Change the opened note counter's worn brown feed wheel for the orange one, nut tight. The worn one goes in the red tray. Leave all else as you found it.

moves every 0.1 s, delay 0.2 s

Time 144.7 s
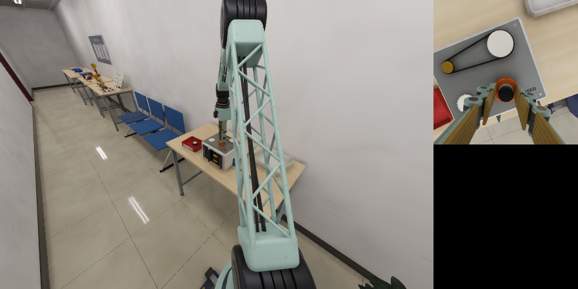C535 R512647484500600500535500406040e518492389

R500500500500461500500
R500500500500461500500
R500500500500464500500
R500500500500472500500
R500500500500481500481
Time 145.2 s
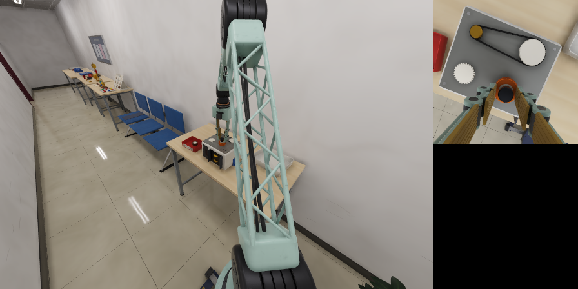C535 R512647484500600500590500456040e518492389

R500500500500490500500
hold
hold
hold
hold
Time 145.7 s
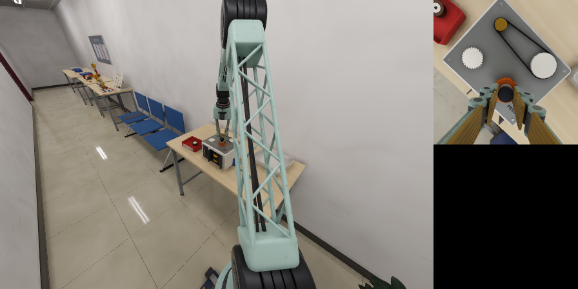C535 R512647484500600500599500486028e519493389

hold
R500500500500517500490
R500500500500533500500
R500500500500539500500
R500500500500539500500
R499500500500539500500
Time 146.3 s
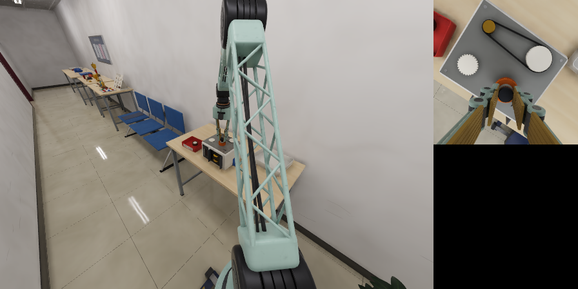C535 R512647484500600500592500462028e519493389

R499500500500538500500
R500500500500538500500
R500500500500539500500
R500500500500539500500
R499500501500539500500
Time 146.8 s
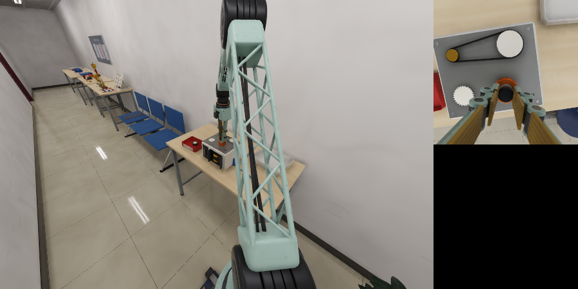C535 R512647484500600500534500406028e518493389

R499500501500539500500
R499500501500539500500
R500500501501539500500
R500500501501539500500
R500500501500538501500
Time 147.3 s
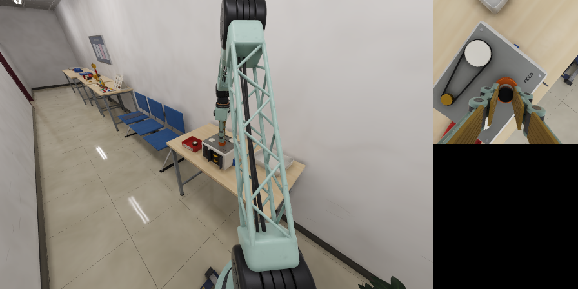C535 R512647484501600500467500406028e518493390

R499500501501538501500
R499500501501539500500
R499500501500539500500
R500500501500539500500
R500500501501539500500
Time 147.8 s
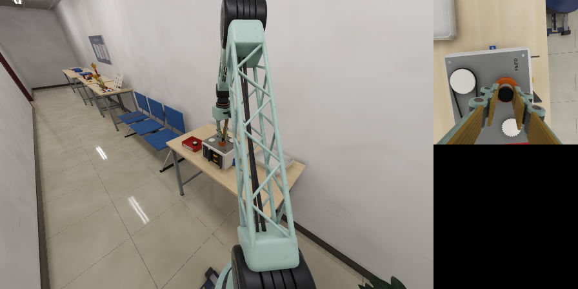C535 R512647484500600500411500454028e518493389

R500500501501539500500
R500500501500539500500
R500500501500539500500
R500500501501538500500
R500500501501538500500
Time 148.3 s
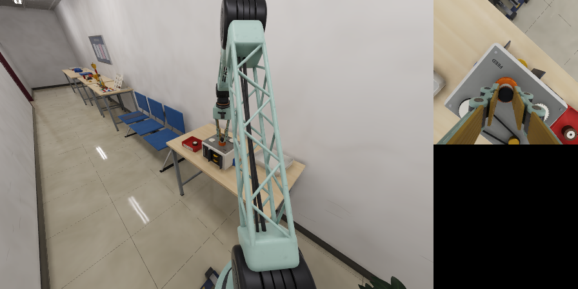C535 R512647484500600500404500527028e518493390

R500500501500539500500
R500500501500539500500
R500500501501539500500
R500500501501539500500
R500500501501539500500
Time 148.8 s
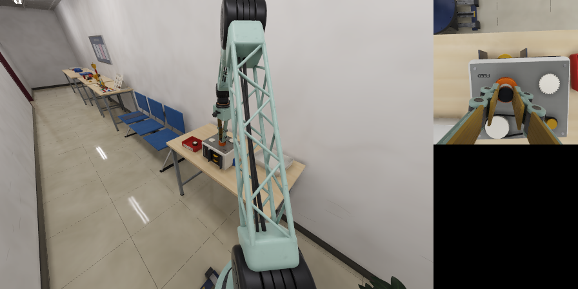C535 R512647484500600500455500589028e518493390

R500500501501538500500
R500500501501539500500
R500500501501539500500
R500500501501539500500
R500500500501539500500
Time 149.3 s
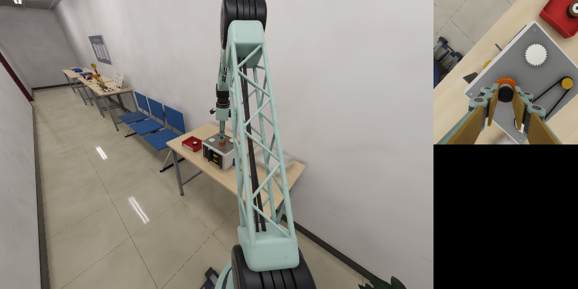C535 R512647484500600500521500598028e518493390

R500500500501538500500
R500500500501538500500
R500500500500536500500
R500500500500529500500
R500500500501520500512
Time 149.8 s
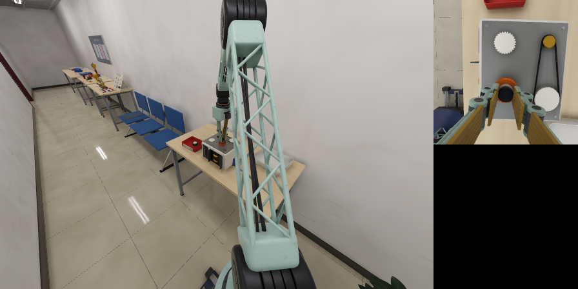C535 R512648484500600500582500557028e518493389

R500500500500510500500
R500500500500503500500
hold
hold
hold
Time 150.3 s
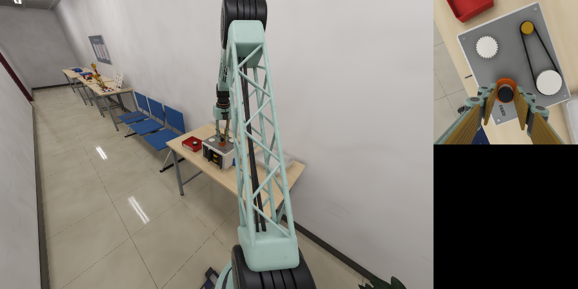C535 R512648484500600500596500527040e519493389

hold
hold
hold
R500500500500483500500
R500500500500466500500
R500500500500461499500
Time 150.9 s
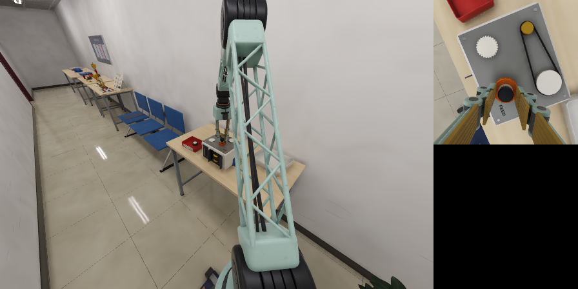C535 R512648484500600500596500528040e519493389

R500500500500461499500
R499500500500461500500
R500500501500461500500
R500500500500461500500
R500500500500462500500
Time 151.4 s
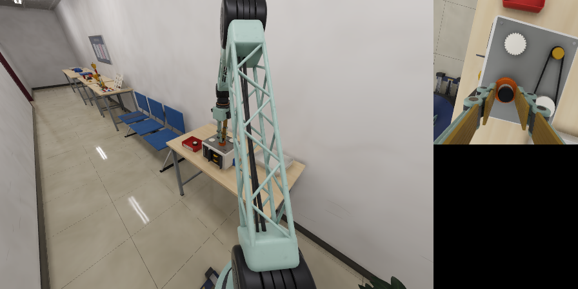C535 R512648484500600500555499584040e518493389

R500500500500462500500
R500500500500461500500
R500500500500461500500
R500500500500461500500
R500500500500461499500
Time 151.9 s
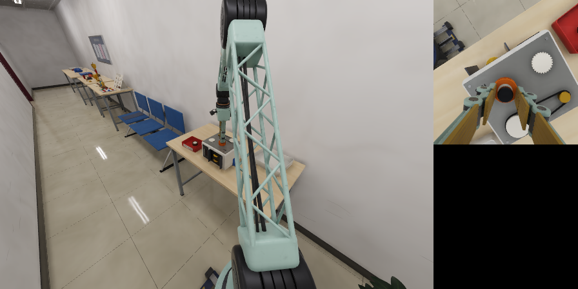C535 R512648484500600501482499598040e518492389

R500500500500462499500
R500500500500462500500
R500500500499461500500
R500500500499461500500
R500500500500461500500
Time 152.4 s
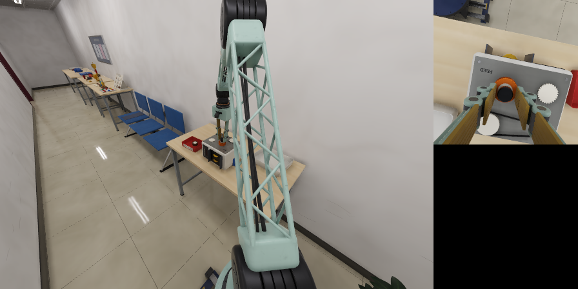C535 R512648484500600501420500560040e518492389

R501500500500463500500
R500500500500471500500
R500500500500480500477
R500500500500489500500
hold
